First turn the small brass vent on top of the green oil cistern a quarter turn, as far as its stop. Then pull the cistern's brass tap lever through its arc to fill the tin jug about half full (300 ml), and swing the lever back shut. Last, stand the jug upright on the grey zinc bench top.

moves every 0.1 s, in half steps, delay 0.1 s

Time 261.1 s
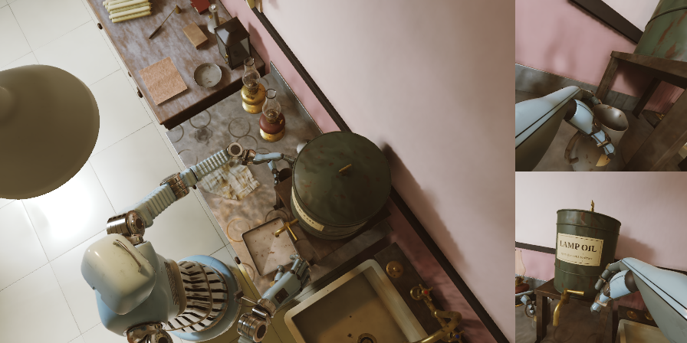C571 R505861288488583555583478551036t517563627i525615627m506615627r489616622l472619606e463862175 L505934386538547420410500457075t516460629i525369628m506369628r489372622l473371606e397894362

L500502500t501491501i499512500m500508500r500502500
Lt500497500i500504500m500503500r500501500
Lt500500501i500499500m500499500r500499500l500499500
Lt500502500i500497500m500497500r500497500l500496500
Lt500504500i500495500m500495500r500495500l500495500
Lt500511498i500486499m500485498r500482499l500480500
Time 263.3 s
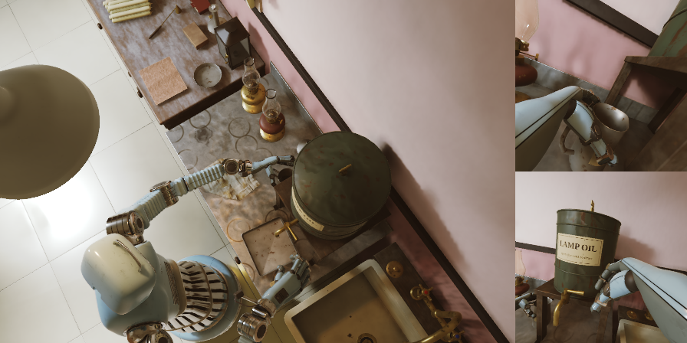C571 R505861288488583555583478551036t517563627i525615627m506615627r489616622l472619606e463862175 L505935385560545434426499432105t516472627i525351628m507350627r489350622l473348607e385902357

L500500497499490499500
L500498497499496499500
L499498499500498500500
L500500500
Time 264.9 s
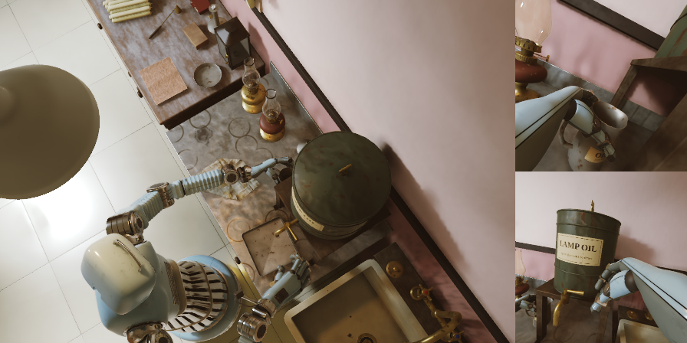C571 R505861288488583555583478551036t517563627i525615627m506615627r489616622l472619606e463861175 L506935384567544440434500425085t516466626i525365627m507364627r489365622l473359606e382903356

Lt500499500i500501500m500500501r500501500l500507500
Lt500492501i500507500m500501500r500501500l500505500
L499498499t500485502i500512501m500504500r500503500
L493488498t500481503i499514501m500507500r500504501
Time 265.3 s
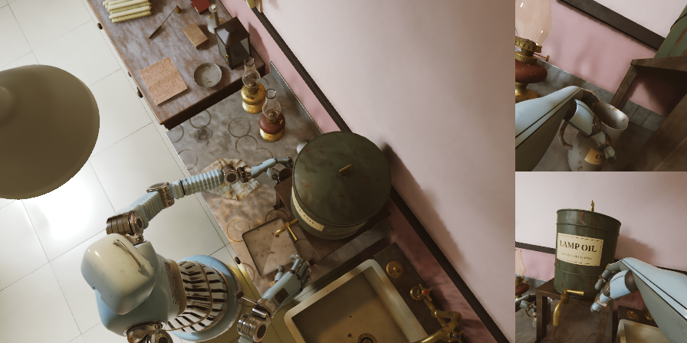C571 R505861288488583555583478551036t517563627i525615627m506615627r489616622l472619606e463861175 L506935384567544440434500425084t516466627i525366627m506366627r489365622l473367606e382903356

L482478498m500508500
L459474494503502500500t501484501i499516500m500510499l500502500
L437480488506502500500m500511499r500504500
L423482479506502500500
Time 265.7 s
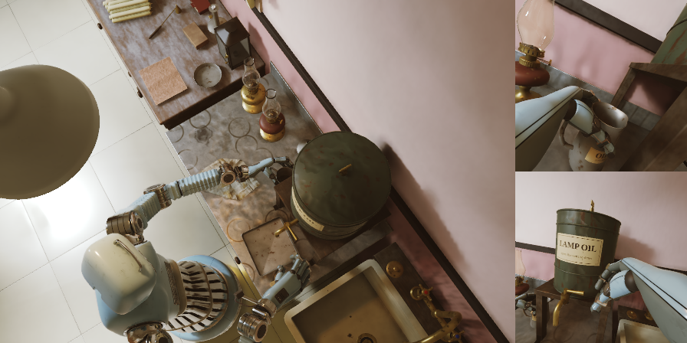C571 R505861288488583555583479551036t517563627i525615627m506615627r489616622l472619606e463861175 L501932384567545441433500425077t516460629i525366627m506366627r488366623l473368606e377904354

L420482468504504499500
L425482455504506499500
L434482444503508497500
L449484430502508496500
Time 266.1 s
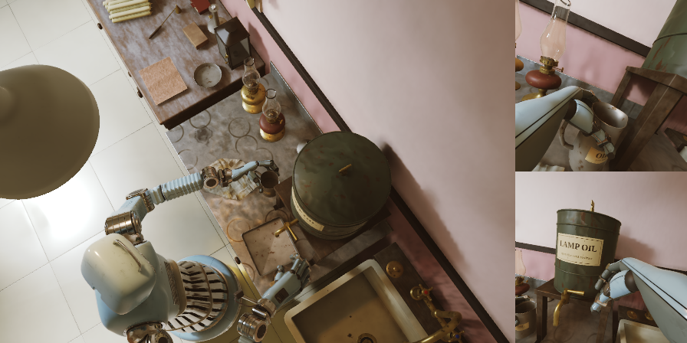C571 R505861288488583555583479551036t517563627i525615627m506615627r489616622l472619606e463861175 L486929379566547441432503426078t516461628i525366627m506366627r488367623l473370606e359906349

L463484420502508496500
L482486413500508494500
L499488411500508492500
L513488411500508492500
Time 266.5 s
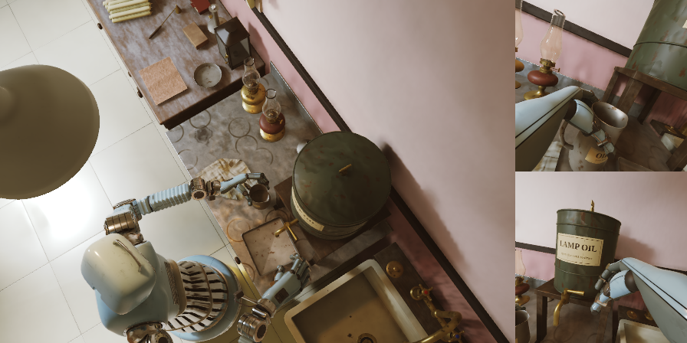C571 R505861288488583555583479551036t517563627i525615627m506615627r489616622l472619606e463861175 L476925362564547439429506430078t516461628i525366627m506366627r488367623l473370606e349907339

R500500503 L523490413499510493500
R504506510499504499500 L531492416499510493500
R511516523496508496500 L538492421499510493500
R518524540496514493500 L544492424499510493500
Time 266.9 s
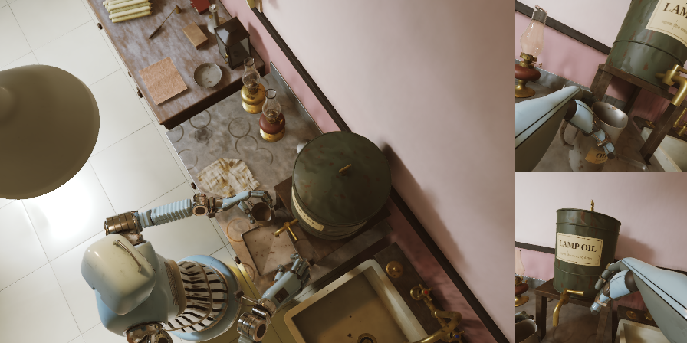C571 R505862289489583554584478550036t517563627i525615627m506615627r489616622l472619606e464862176 L480923342563543435425510434078t516461628i525366627m506366627r488367623l473370606e351911328

R524528555496520490500 L548492428500510492500
R512530563496526487500 L549492435500510492500
R495530565496530487500 L549492444502510493500
R488536560496524490500 L538492459503510494500
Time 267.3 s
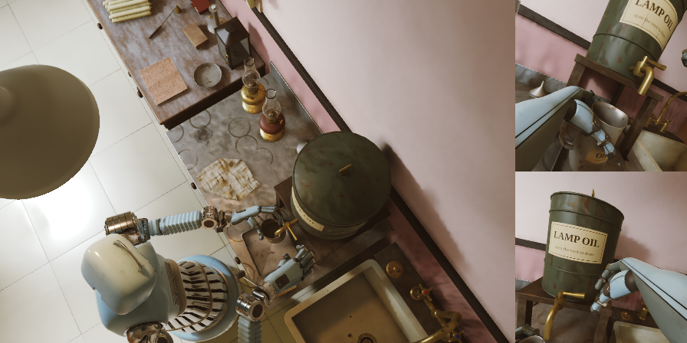C571 R510868299502585552588474539036t517563627i525615627m506615627r489616622l472619606e469871192 L491922326560540431421515440078t516461628i525366627m506366627r488367623l473370606e360914323

R490544551497516494500 L526494473502508496500
R497544535497508497500 L512498486
R501534521
R500522511
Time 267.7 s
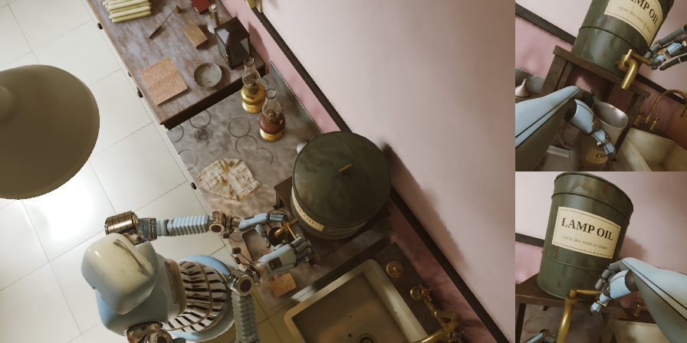C571 R509876310514586549591470527036t517563627i525615627m506616627r489616622l472619606e469881207 L497921320558539428419518445078t516461628i525366627m506366627r488367623l473370606e365915324

Rm500499500 L499498501
L500498500501500499500
R499500499
Lt499485501
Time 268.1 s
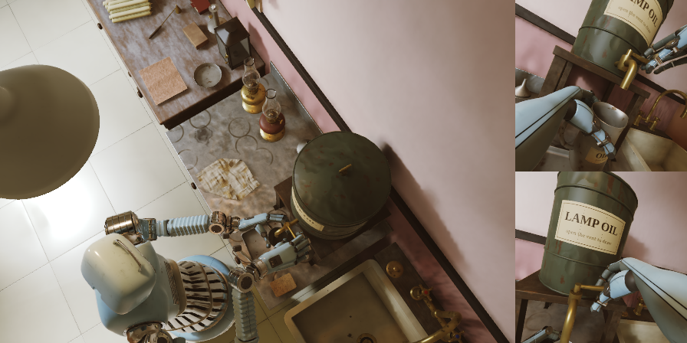C571 R509879311513586549591470527036t517563627i525616627m506615627r489616622l472619606e468882208 L497921320558539428419518445078t516461628i525366627m506366627r488367623l473370606e365915324

R497500500501500501500
R488498493503502503500e500498497
R475498485503506506500
R457498483504510507500
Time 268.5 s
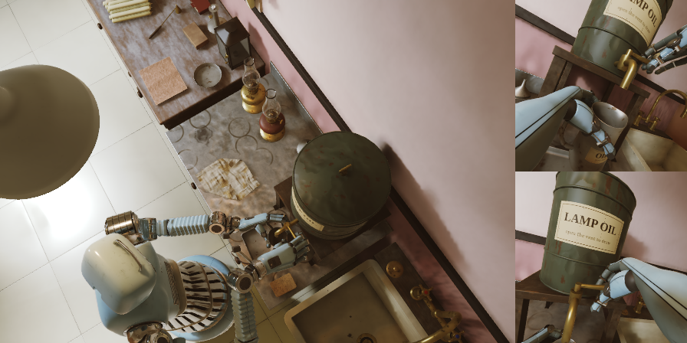C571 R508879311513586550592471526037t517563627i525619628m506615627r489616622l472619606e468882208 L497921320558539428419519445078t515461628i525366627m506366627r488367623l473370606e365915324

R440496482507516510500i499493499
R431496493508520514500i499490499
R433494508509520516500i499485499 L493496498
R440494521509518516500i499483498
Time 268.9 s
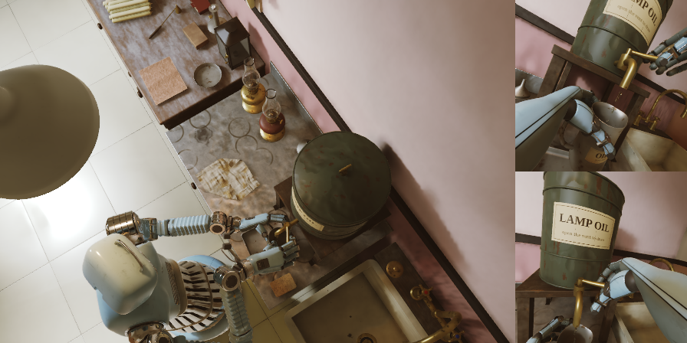C571 R498879309512584553597479511041t517563627i525627628m506615627r489616622l472619606e465887214 L497921319558539428419519445078t515461628i525366627m506366627r488367623l473370606e366915324

R448494527508516514500i499480498
R457494527507512510500i499479497e495502559
R465494524504506507500i500478497
R474494519i500479497
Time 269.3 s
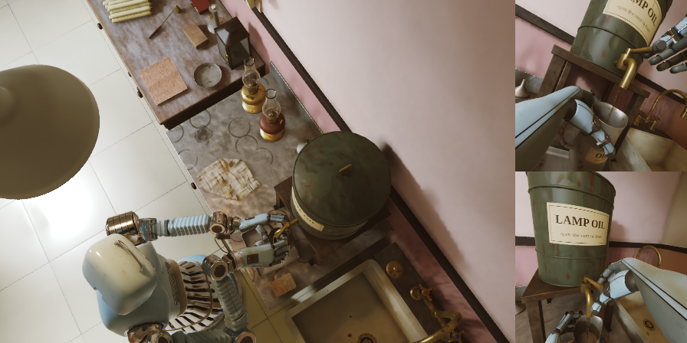C571 R492879312511582556599489496039t517563627i524622627m506615627r489616622l472619606e463890227 L497921319558539428419519445078t515461628i525366627m506366627r488367623l473370606e366915324

Ri500479497
Ri500479497
Ri499479497
Ri499479497
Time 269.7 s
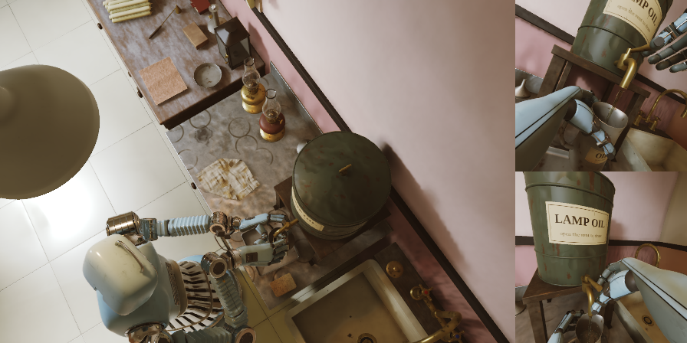C571 R491879312511582556599490495037t517563627i525619627m506615627r489616622l472619606e463890230 L498921319558539428419518445078t515461628i525366627m506366627r488367623l473370606e365915324

R481494512i499478496
R491492514 Lt501486501m500510500
R504488519i499478496
R518482522
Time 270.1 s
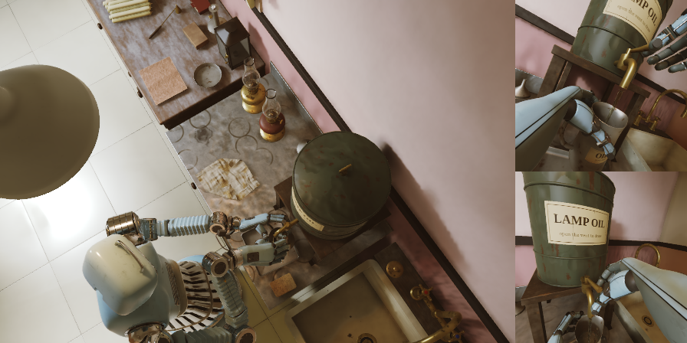C571 R493879313511582556599491495035t517563627i524613627m506615627r489616622l472619606e463890230 L497921319558539428419519445078t516461628i525366627m506366627r488367623l473370606e365915324

R526478525i500485497
R525478526i501492498
R522476526i501500499
R516480526i501504500
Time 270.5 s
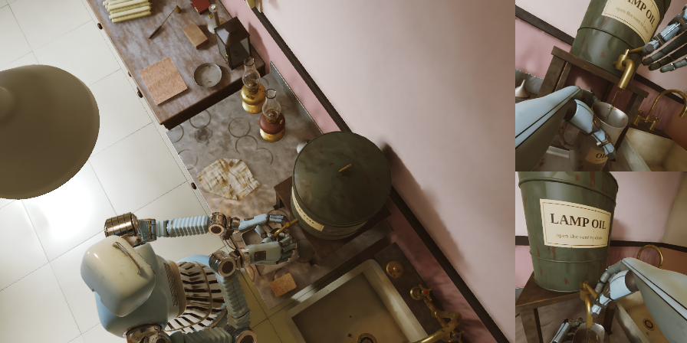C571 R498877313510583555600491496032t515558628i524598625m506615627r489616622l472619606e465888230 L496920319558539428419519445078t516461628i525366627m506366627r488367623l473370606e365915324

R513482526t501507499i502507501
R512482524t502509499i502510502
Rt503511499i503510501
Rt502503500i501505501
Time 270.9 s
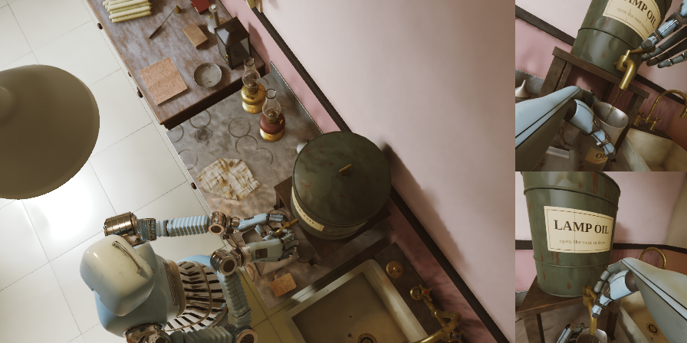C571 R499875317510582556599489498033t516562627i525607626m506615627r489616622l472619606e465887231 L497920320558539429419519444078t516461628i525366627m506366627r488367623l473370606e365915324

R500500494t500499500i500507501
R498498489i499505501
hold
hold
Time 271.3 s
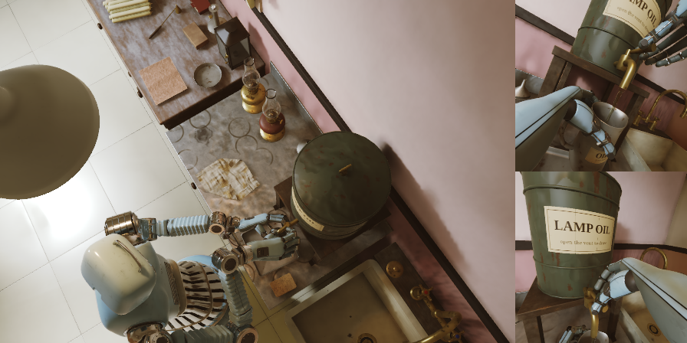C571 R500875317510582556599489498035t516563627i526614627m506615627r489616622l472619606e466887232 L497921319558539428419519445078t516461628i525366627m506366627r488367623l473370606e366915324

R499500499
hold
Rt499500500
hold
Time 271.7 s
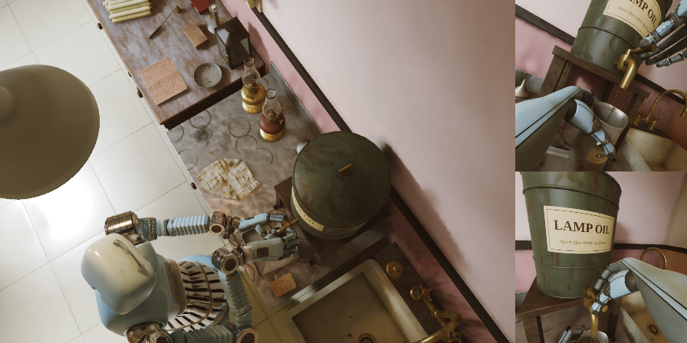C571 R500875317510582556599489497036t517563627i525615628m506615627r489616622l472619606e466887231 L497921319558539428419519445078t516461628i525366627m506366627r488367623l473370606e366915324

R499500501
hold
R500498500
Rt499499500
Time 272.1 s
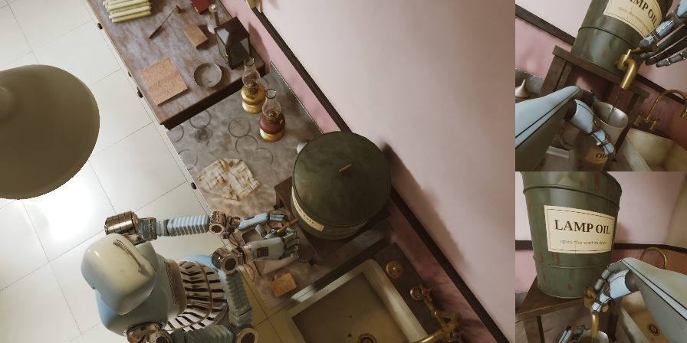C571 R500875317510582556599490497036t516563627i525615628m506615627r489616622l472619606e466887231 L497921320558539428419519445078t516461628i525366627m506366627r488367623l473370606e365915324

hold
hold
hold
hold
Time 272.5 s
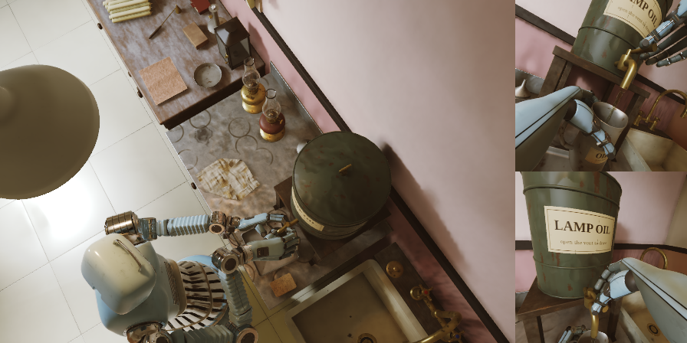C571 R500875317510582556599490498036t516563627i525615628m506615627r489616622l472619606e466887231 L497921320558539428419519445078t516461628i525366627m506366627r488367623l473370606e365915324

hold
hold
hold
hold
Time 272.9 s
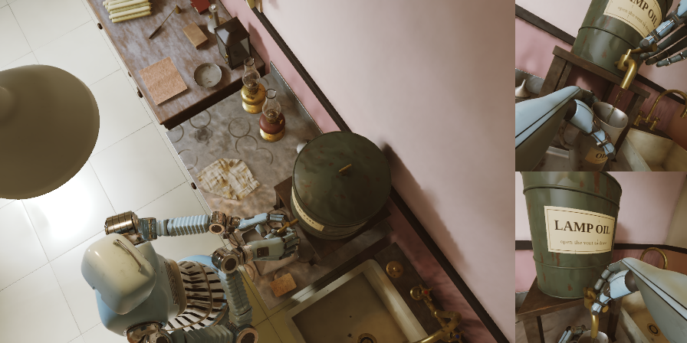C571 R500875317510582556599490498036t516563627i525615628m506615627r489616622l472619606e466887231 L497921320558539428419519445078t516461628i525366627m506366627r488367623l473370606e365915324

hold
hold
hold
hold
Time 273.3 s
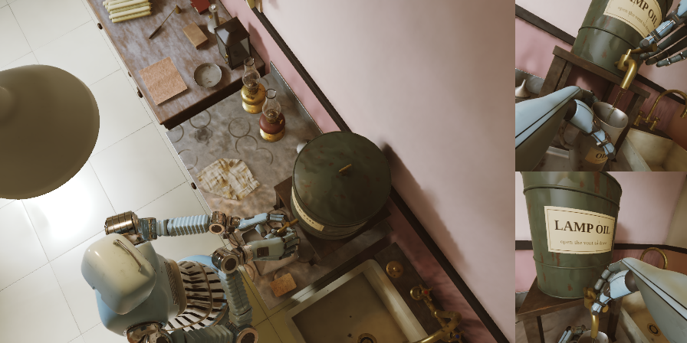C571 R500875317510582556599490498036t516563627i525615628m506615627r489616622l472619606e466887231 L497921320558539428419519445078t516461628i525366627m506366627r488367623l473370606e365915324

hold
Rt500501500
hold
hold
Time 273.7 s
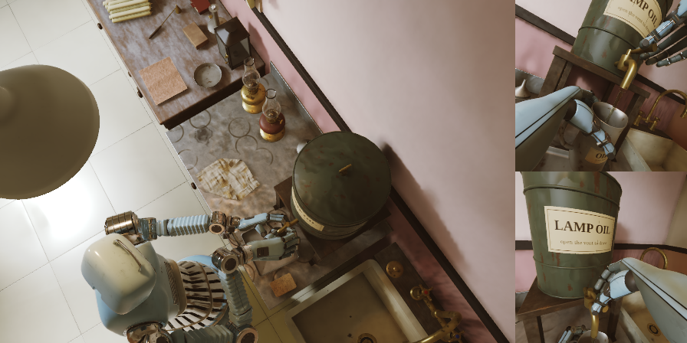C571 R500875317510582556599490498036t516563627i525615628m506615627r489616622l472619606e466887231 L497921320558539428419519445078t516461628i525366627m506366627r488367623l473370606e365915324

hold
hold
hold
hold
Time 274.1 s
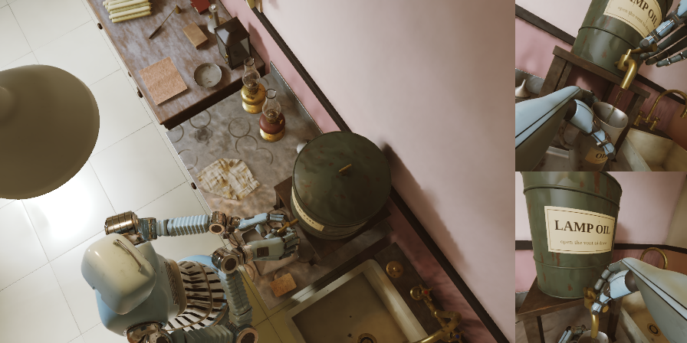C571 R500875317510582556599490498036t516563627i525615628m506615627r489616622l472619606e466887231 L497921320558539428419519445078t516461628i525366627m506366627r488367623l473370606e365915324

hold
hold
hold
Rt500500499
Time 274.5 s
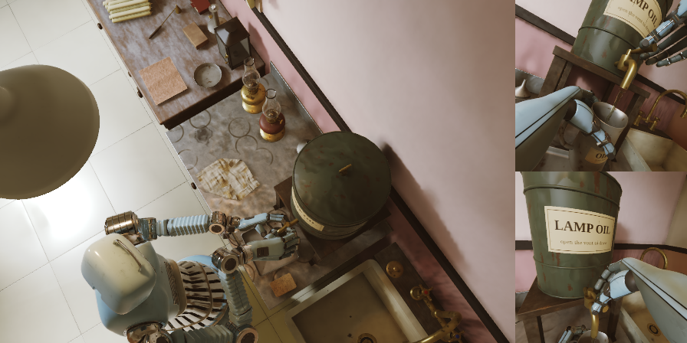C571 R500875317510582556599490498036t516563627i525615628m506615627r489616622l472619606e466887231 L497921320558539428419519445078t516461628i525366627m506366627r488367623l473370606e365915324

hold
hold
Rt499498500
hold
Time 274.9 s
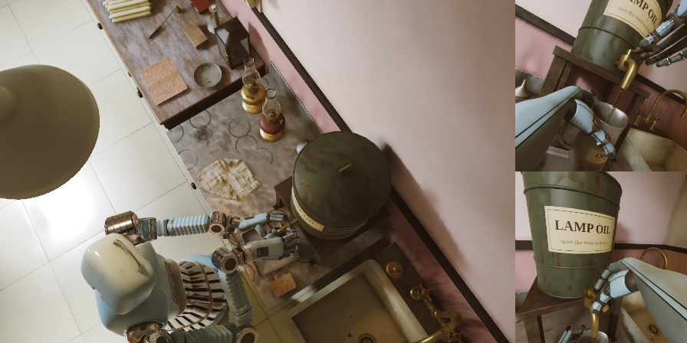C571 R500875317510582556599489498034t516565627i525615628m506615627r489616622l472619606e466887231 L497921320558539428419519445078t516461628i525366627m506366627r488367623l473370606e365915324

Rt499497500
hold
hold
hold
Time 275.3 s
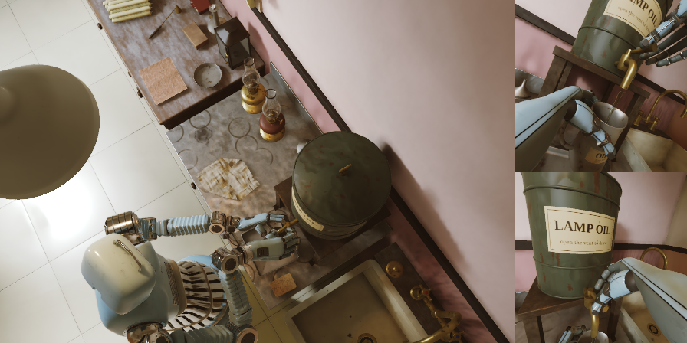C571 R500875317510582556599490498036t516563627i525615628m506615627r489616622l472619606e466887231 L497921320558539428419519445078t516461628i525366627m506366627r488367623l473370606e365915324

hold
Rt500498500
hold
hold
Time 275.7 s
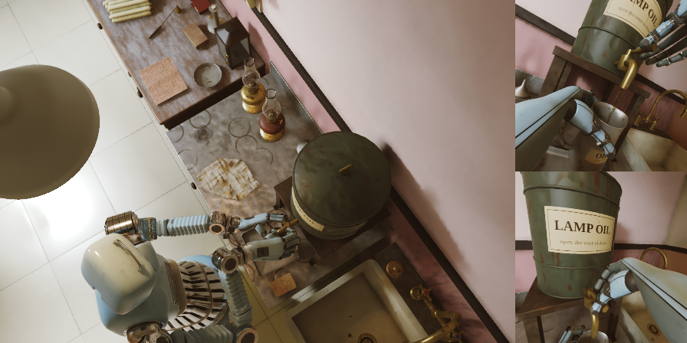C571 R500875317510582556599490498036t516563627i525615628m506615627r489616622l472619606e466887231 L497921320558539428419519445078t516461628i525366627m506366627r488367623l473370606e365915324

hold
hold
hold
Rt499499500
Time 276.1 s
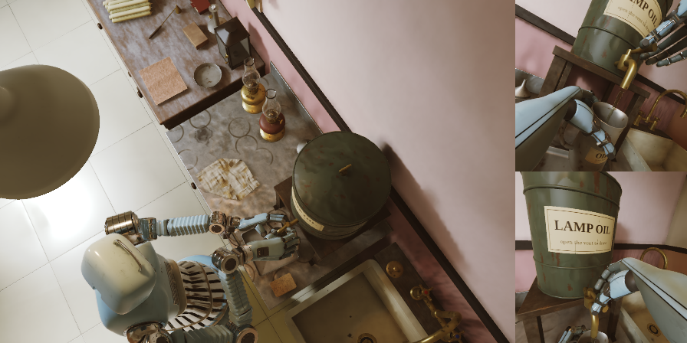C571 R500875317510582556599490498037t516562627i525615628m506615627r489616622l472619606e466887231 L497921320558539428419519445078t516461628i525366627m506366627r488367623l473370606e365915324

hold
Rt499500500
hold
hold
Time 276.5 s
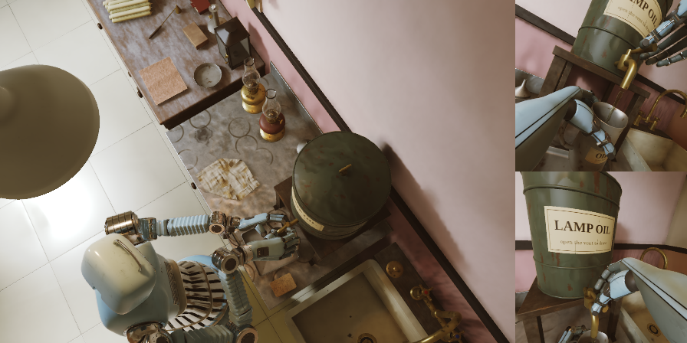C571 R500875317510582556599490498037t516562627i525615628m506615627r489616622l472619606e466887231 L497921320558539428419519445078t516461628i525366627m506366627r488367623l473370606e365915324

hold
hold
hold
Rt500501499
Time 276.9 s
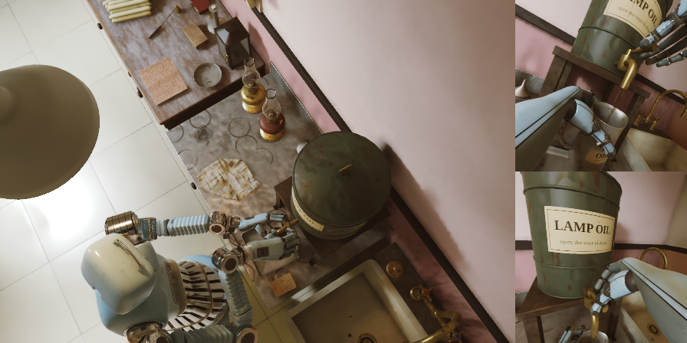C571 R500875317510582556599490498037t516562627i525615628m506615627r489616622l472619606e466887231 L497921320558539428419519445078t516461628i525366627m506366627r488367623l473370606e365915324

hold
hold
Rt500499500
hold
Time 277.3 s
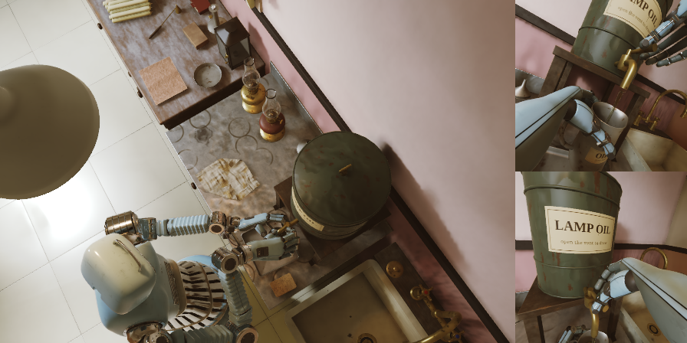C571 R500875317510582556599490498034t516565627i525615628m506615627r489616622l472619606e466887231 L497921320558539428419519445078t516461628i525366627m506366627r488367623l473370606e365915324

Rt500498500
hold
Li499517501r501504501
hold
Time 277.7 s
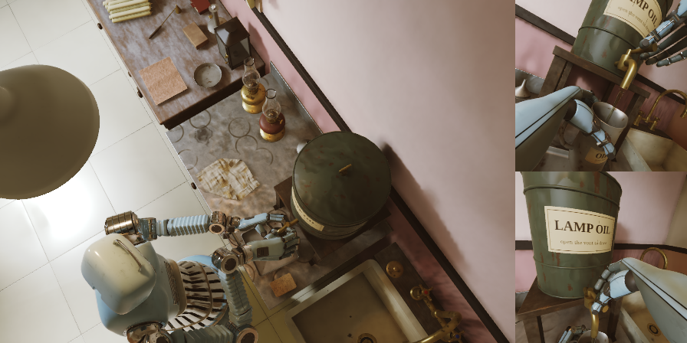C571 R500875317510582556599490498035t516563627i525615628m506615627r489616622l472619606e466887231 L497921320558539428419519445078t516461628i525366627m506366627r488367623l473370606e365915324

Rt500498500
hold
hold
hold
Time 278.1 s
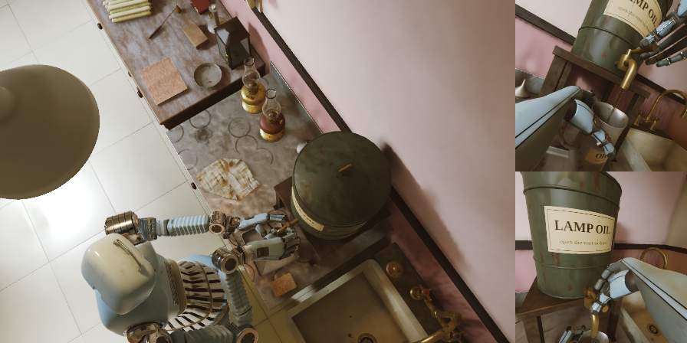C571 R500875317510582556599489498036t517563627i525615628m506615627r489616622l472619606e466887231 L497921320558539428419519445078t516461628i525367628m506366628r489367623l473370606e365915324

hold
Rt499499500
R500500497
R507500490500498494500
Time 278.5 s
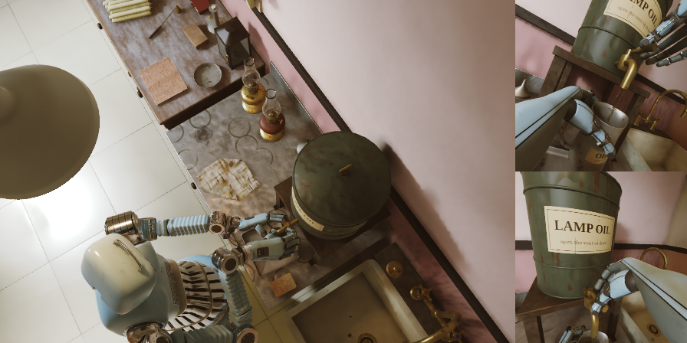C571 R500875317510582556599489498037t516562627i525615628m506615627r489616622l472619606e466887231 L497921320558539428419519445078t516461628i525367628m506366628r489367623l473370606e365915324

R516498479498496489500e507496461
R535496470496494481500t499501499e509492442
R554496464495492474500t497503499e508490430
R561496468495492469500t497505499
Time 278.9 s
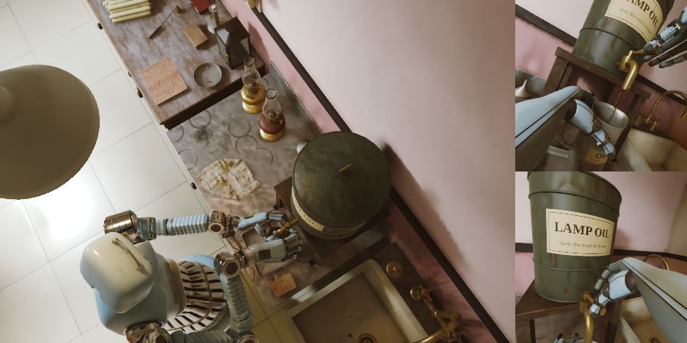C571 R504874314516582555598479502041t518558628i525615628m506615627r489616622l472619606e467886225 L496921320558539428419519444078t516461628i525367628m506366628r489367623l473370606e365914324

R559496484494492467500t497507499
R554496499495490469500t497507499
R546496509497490470500t497508498
R536498510499492476500t497509498
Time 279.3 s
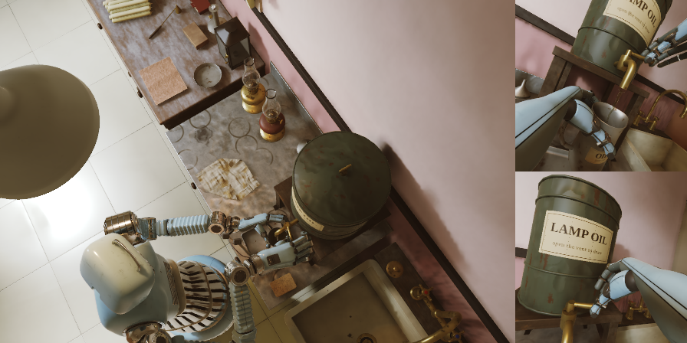C571 R514873312530579554590458511041t516558627i525615628m506615627r489616622l472619606e468884214 L497921319558539428419519445078t516461628i525367628m506366628r489367623l473370606e366915324

R528498509501496483500t498510498 L501500501
R522498506500500489500
Rt499510498
R525500504t500511498
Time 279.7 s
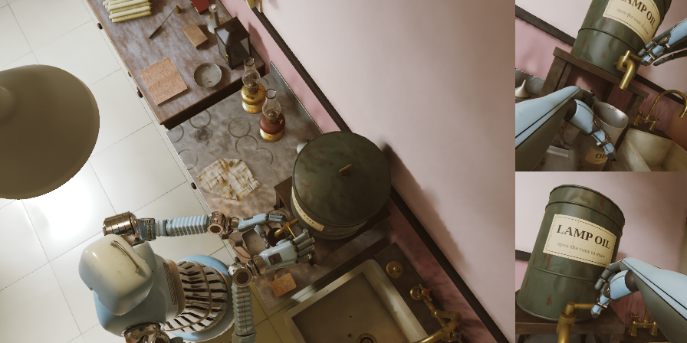C571 R515872314535576555585450515040t514559627i525615628m506615627r489616622l472619606e467884212 L496920319558539428419519445078t516461628i525367628m506366628r489367623l473370606e365915324

Rt501512498
R524500502
R513500496t502513498
R500496489t502514498e499498490 L504502504
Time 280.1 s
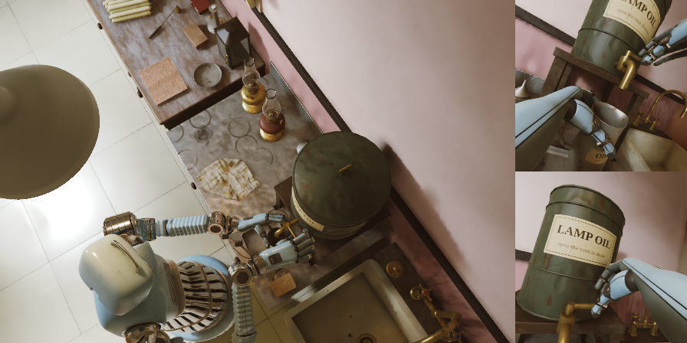C571 R515872314535576555585450515039t514560627i525615628m506615627r489616622l472619606e467884211 L496920319558539428419519445078t516461628i525367628m506366628r489367623l473370606e365915324

R493472484 L495500510499498501500
R488442476t501510498 L485498516499496501500
R489428456 L471498527499494501500
R492436436t500494501 L459498541499492501500
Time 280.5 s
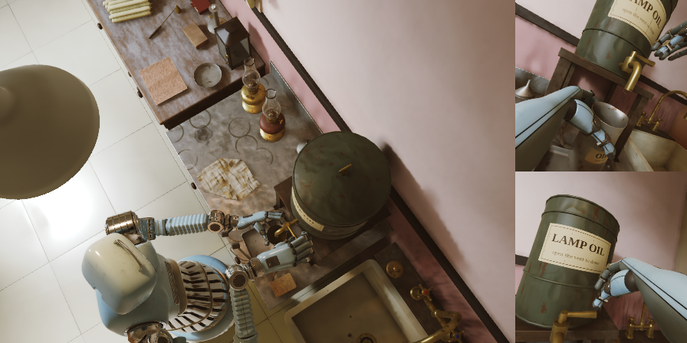C571 R513865309536575555585449514026t516573625i525615628m506615627r489616622l472619606e468882210 L495921323559539429420517443078t516461628i525367628m506366628r489367623l473370606e364914324

R497446415t500491502e503462421 L450498552500488503500
R502458402t500490502e491458402 L447496560500486503500
R505466405 L445496565497486503500
R503470418 L445496570497488503500
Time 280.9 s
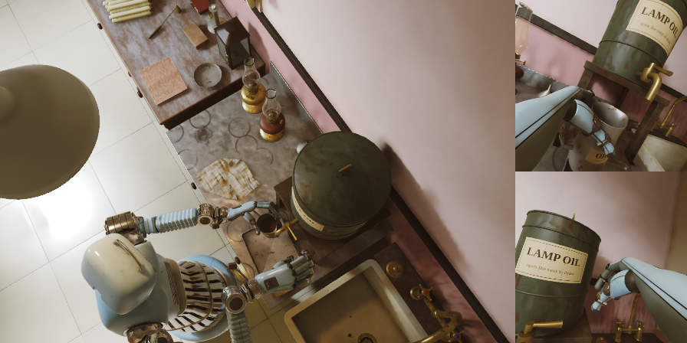C571 R513854291537575555585449513035t516564627i525615628m506615627r489616622l472619606e468875194 L484921335564540434425515436078t516461628i525367628m506366628r489367623l473370606e355913324

R502476441 L448498573497488503500
R501484460 L452498575497488503500
R502492479500500500500 L455500575498488504500
L456498576500488503500
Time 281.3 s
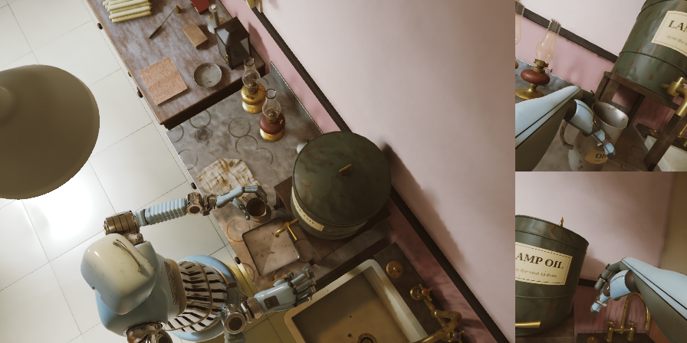C571 R514850279536575555585449514036t517563627i525615628m506615627r489616622l472619606e463869180 L473921351569540440431512429078t516461628i525367628m506366628r489367623l473370606e345909329

L459498576499488501500
L462500579497488503500
R500500500 L463498581500488503500
L465498579500488503500
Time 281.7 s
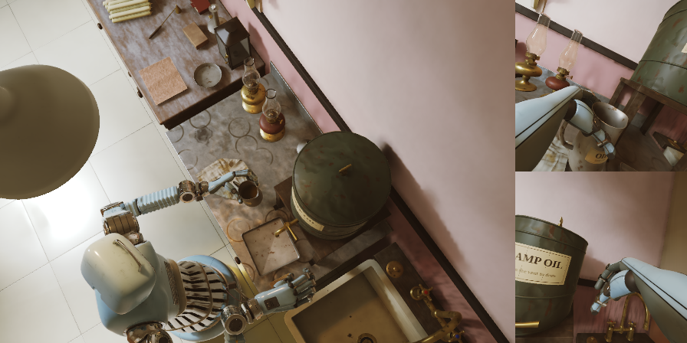C571 R514850279536575555585449514036t517563627i525615628m506615627r489616622l472619606e463868179 L465921368573541445437509423078t516461628i525367628m506366628r489367623l473370606e338904336

L465500579497490503500
L466498581499490501500
L466498581500488503500t500487501r500503500
L466498581498488504500
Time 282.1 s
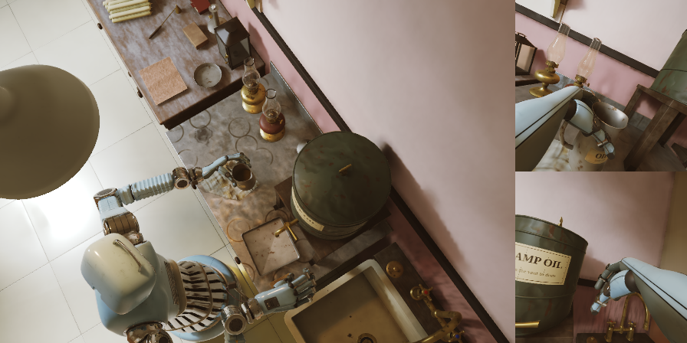C571 R514850279536575555585449514036t517563627i525615628m506615627r489616622l472619606e463868179 L458921386576541451443507418078t516461628i525367628m506366628r489367623l473370606e334896347

L466498581498490504500
L466498581500490503500
L465498582499488501500
L466498581499488501500
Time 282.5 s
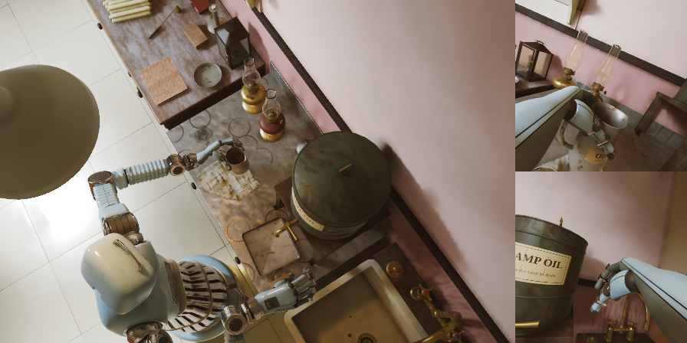C571 R514850279536575555585449514036t517563627i525615628m506615627r489616622l472619606e463868179 L451921404579543456450505414078t516461627i525367628m506366628r489367623l473370606e331884360

L466498581498490504500
L466500581498490504500
L468504580500490503500
L471508571500490503500
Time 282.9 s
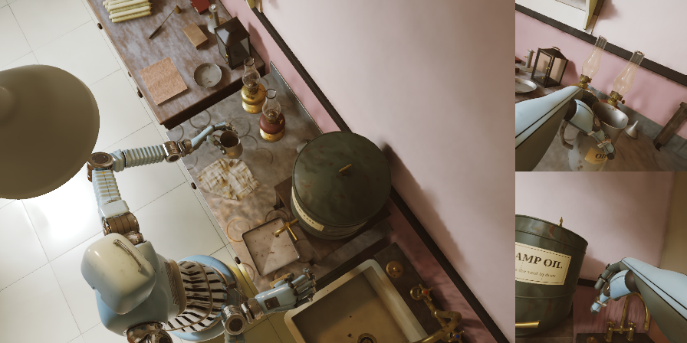C571 R514850279536575555585449514036t517563627i525615628m506615627r489616622l472619606e463868179 L443921422582543462456503410078t516461627i525367628m506366628r489367623l473370606e333868373

L475518559500492503500
L482530545499494501500
L489538532
L495542518
